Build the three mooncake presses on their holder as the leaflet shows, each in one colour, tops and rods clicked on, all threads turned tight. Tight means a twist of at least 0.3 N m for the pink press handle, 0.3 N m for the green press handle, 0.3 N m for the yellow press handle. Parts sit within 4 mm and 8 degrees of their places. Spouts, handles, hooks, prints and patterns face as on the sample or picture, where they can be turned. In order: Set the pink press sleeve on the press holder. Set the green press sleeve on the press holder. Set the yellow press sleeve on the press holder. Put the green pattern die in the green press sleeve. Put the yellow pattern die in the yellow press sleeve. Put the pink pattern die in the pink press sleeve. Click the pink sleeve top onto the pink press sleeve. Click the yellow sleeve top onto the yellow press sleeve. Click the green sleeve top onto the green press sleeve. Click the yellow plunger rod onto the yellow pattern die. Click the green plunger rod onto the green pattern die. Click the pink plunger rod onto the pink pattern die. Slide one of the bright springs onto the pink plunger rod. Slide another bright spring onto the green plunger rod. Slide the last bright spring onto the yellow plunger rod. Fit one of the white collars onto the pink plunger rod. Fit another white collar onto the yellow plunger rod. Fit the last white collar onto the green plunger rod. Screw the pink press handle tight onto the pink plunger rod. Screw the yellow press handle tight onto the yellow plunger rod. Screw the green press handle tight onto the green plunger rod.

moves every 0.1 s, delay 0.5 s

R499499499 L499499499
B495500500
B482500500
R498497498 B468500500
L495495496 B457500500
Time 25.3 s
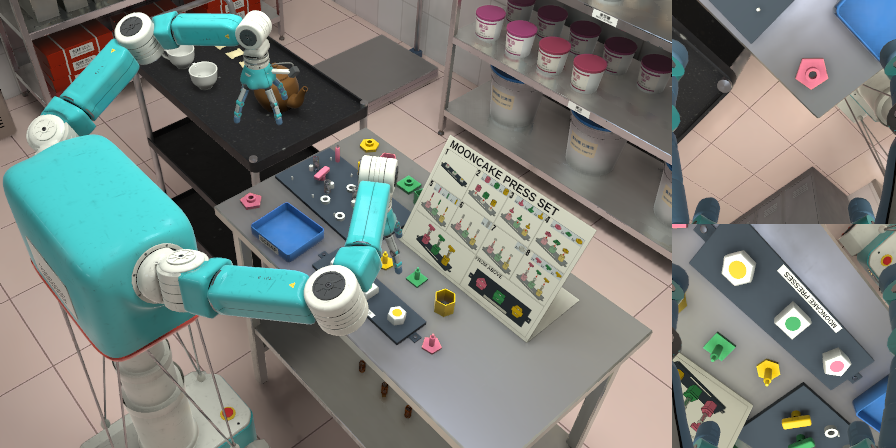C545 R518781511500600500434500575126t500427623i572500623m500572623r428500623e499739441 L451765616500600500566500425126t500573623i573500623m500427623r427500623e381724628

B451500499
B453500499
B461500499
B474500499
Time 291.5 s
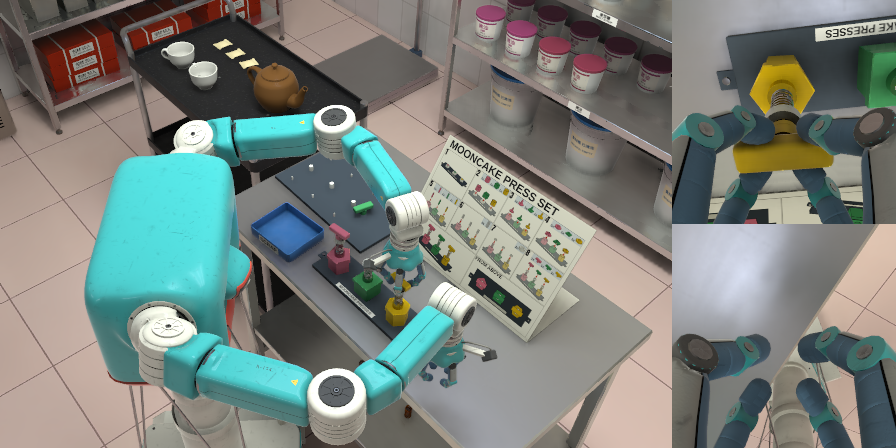C545 R550808452499600500408499460026t500480623i520500623m500520623r480500623e499755400 L534801504500600500402500520025t500519621i516500620m500481621r483500620e498746567

L499499500500505500500
hold
hold
L498498500t500485492i481500489m500523487r519500489
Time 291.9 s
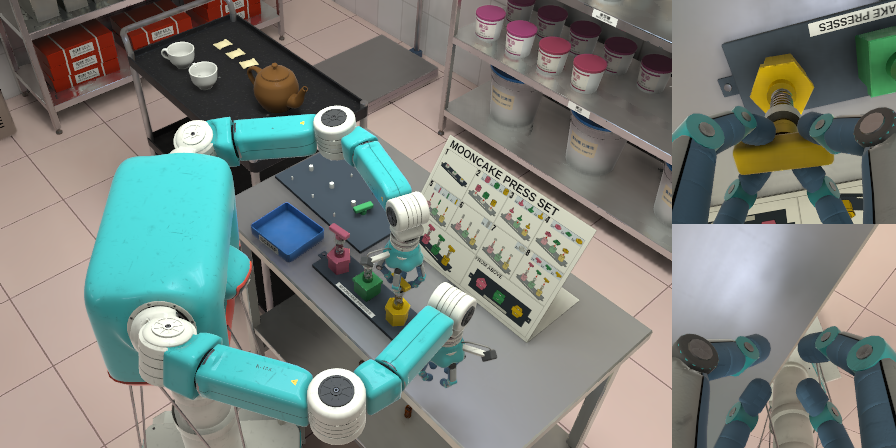C545 R550808452499600500408499460026t500480623i520500623m500520623r480500623e499755400 L534801504500600501405500532026t500520621i516500620m500480621r484500621e498746567

Lt500501500i499500500m500501500r501500500
L499497500t500501500i501500500m500499500r499500500
L499497500t500502500i502500500m500498500r498500500
L499497500t500503500i503500500m500498500r497500500
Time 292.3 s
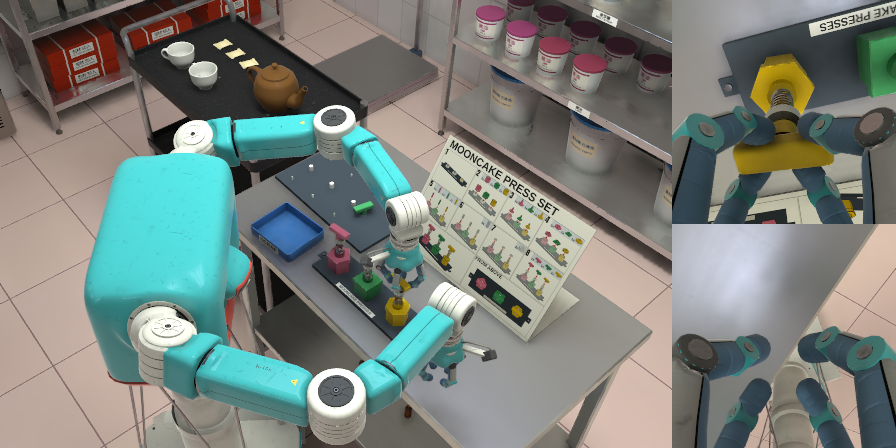C545 R550808452499600500408499460026t500480623i520500623m500520623r480500623e499755400 L534801504500600500405500533026t500520621i516500620m500480621r484500621e498746567

L499495500t500507500i510500500m500493500r490500500
L499487500t500509501i511500501m500492501r489500501
L498479502t500509501i510500502m500491501
L495480515t500507500m500494500r494500501e498486514
L493488530500500500500t500502500i503500501m500498500
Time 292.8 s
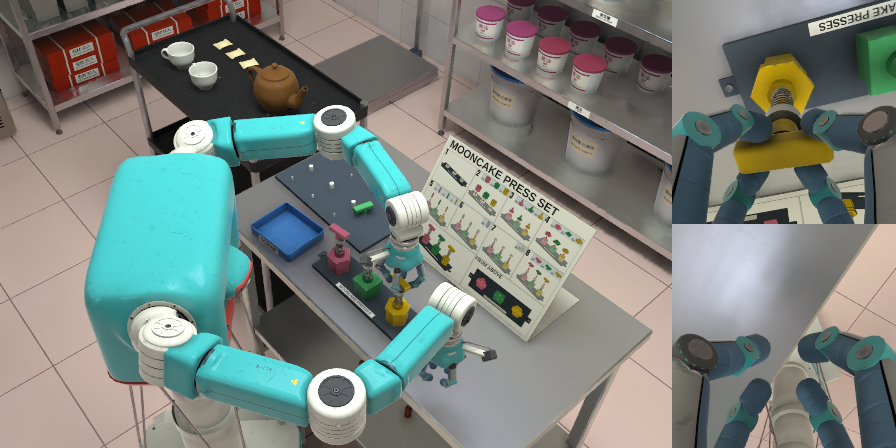C545 R550808452499600500408499460026t500480623i520500623m500520623r480500623e499755400 L534801504500600500406500534032t500523622i519500621m500477622r481500621e498746567

L492500542500499500500t500498500m500501500r498500501
L490509547i501500500
L489513549500499500500t500497500
L489514549
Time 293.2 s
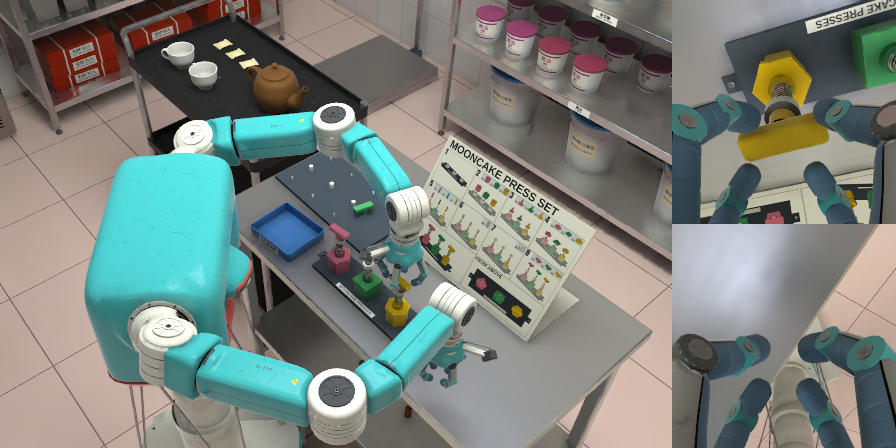C545 R550808452499600501408499460026t500480623i520500623m500520623r480500623e499755400 L534796504500600500407500536050t500532623i528500622m500469623r472500622e497744567

L489514549500499500500
L490514548
L490513548501499501500
L490513549
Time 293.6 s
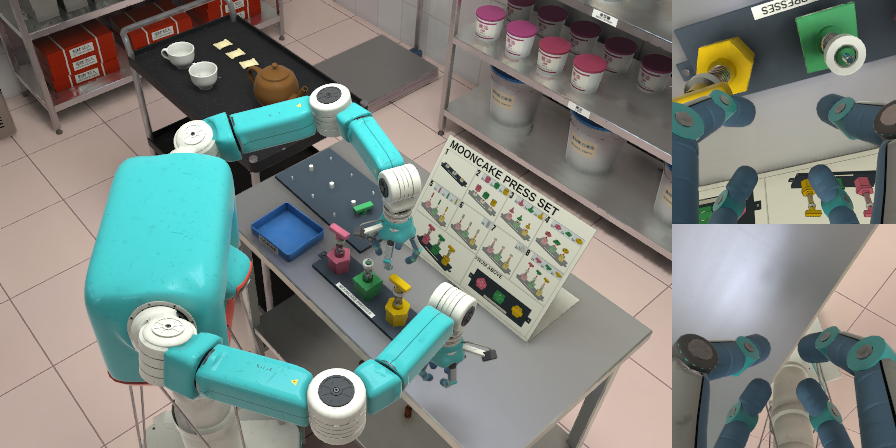C545 R550808452499600501408499460026t500480623i520500623m500520623r480500623e499755400 L530796521500600500407500536052t500533623i531500623m500468623r469500623e495742584

L489513549500499500500
L489513549e471502535
L490513548500499500500e471499530
L490513548500499500500
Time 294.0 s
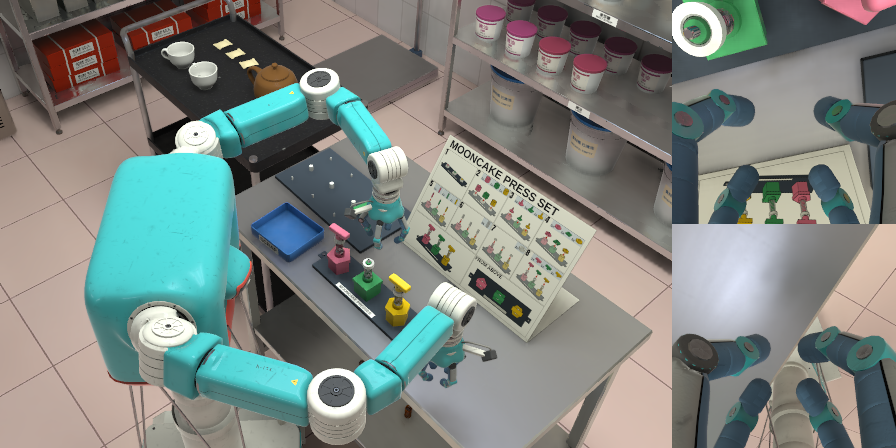C545 R550808452499600501408499460026t500480623i520500623m500520623r480500623e499755400 L526802542501600500406501534050t500532623i531500623m500468623r469500623e488745605

L490514547500499500500
L491512544500499500500
L492509535
L494506524
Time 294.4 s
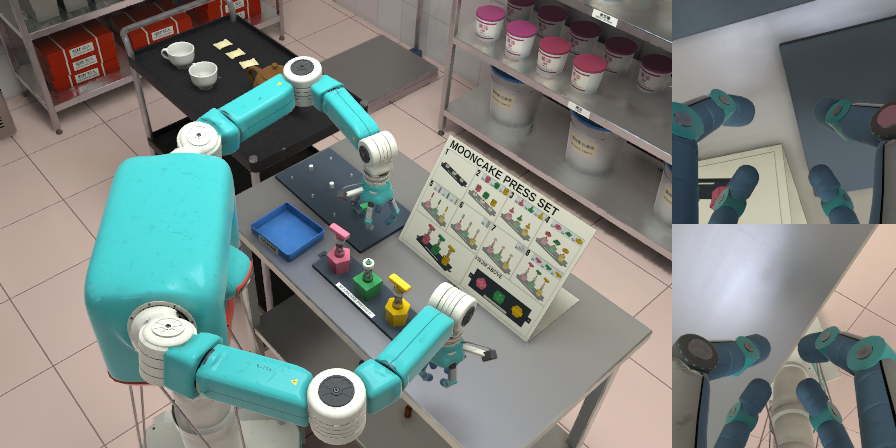C545 R550808452499600501408499460026t500480623i520500623m500520623r480500623e499755400 L521809564500600500406500533050t500532623i531500623m500468623r469500623e476747621

L497502512
L499499504
hold
hold
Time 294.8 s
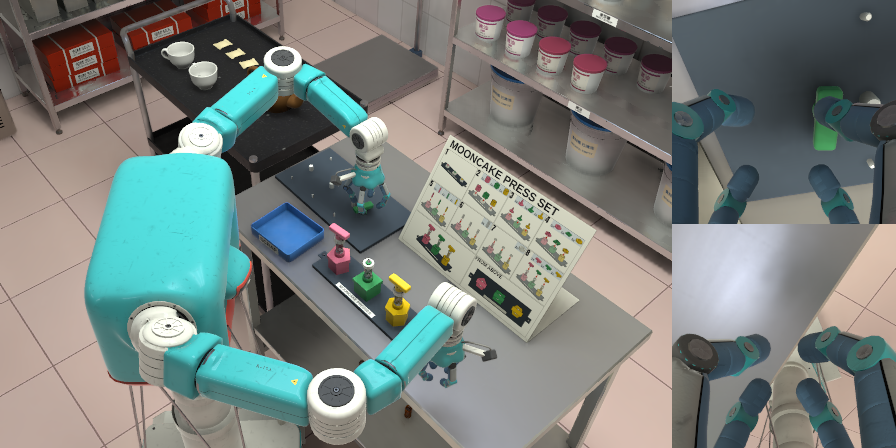C545 R550808452499600500408499460026t500480623i520500623m500520623r480500623e499755400 L517815585500600500405500532050t500532623i531500623m500468623r469500623e463748632

L500510500500499500500
L500520500
L500521500
L500516500
